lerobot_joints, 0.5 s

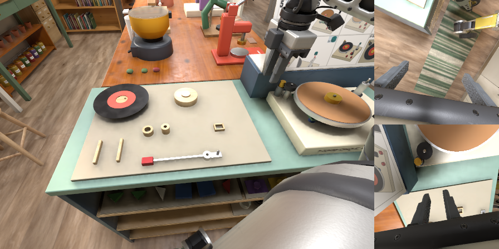R joints 69 92 -56 108 -84 102 129, 336 -456 136, 1 2 -100, -92 38 0, 26. L joints 121 66 -104 116 112 -95 124, 363 264 176, -3 -9 -100, -96 27 0, 110. Torso joints 318. Base. Head -32 48. Camera 107 -42 390, 57 -35 -74, -53 -85 0
{"right_j1.pos": 69.1, "right_j2.pos": 92.2, "right_j3.pos": -55.7, "right_j4.pos": 107.8, "right_j5.pos": -84.2, "right_j6.pos": 101.6, "right_j7.pos": 129.2, "right_grip.pos": 24, "left_j1.pos": 121.4, "left_j2.pos": 66.3, "left_j3.pos": -104.2, "left_j4.pos": 116.3, "left_j5.pos": 112.1, "left_j6.pos": -94.7, "left_j7.pos": 124.2, "left_grip.pos": 100, "t1.pos": 318.4, "forward.pos": 0.0, "left.pos": 0.0, "turn_left.pos": 0.0, "pan.pos": -32.0, "tilt.pos": 47.9}

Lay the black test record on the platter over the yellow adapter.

{"right_j1.pos": 71.3, "right_j2.pos": 67.3, "right_j3.pos": -56.7, "right_j4.pos": 101.6, "right_j5.pos": -90.2, "right_j6.pos": 103.5, "right_j7.pos": 136.6, "right_grip.pos": 100, "left_j1.pos": 112.1, "left_j2.pos": 44.5, "left_j3.pos": -106.4, "left_j4.pos": 100.3, "left_j5.pos": 111.7, "left_j6.pos": -79.0, "left_j7.pos": 139.0, "left_grip.pos": 100, "t1.pos": 319.1, "forward.pos": 0.0, "left.pos": 0.0, "turn_left.pos": 0.0, "pan.pos": -31.8, "tilt.pos": 47.9}
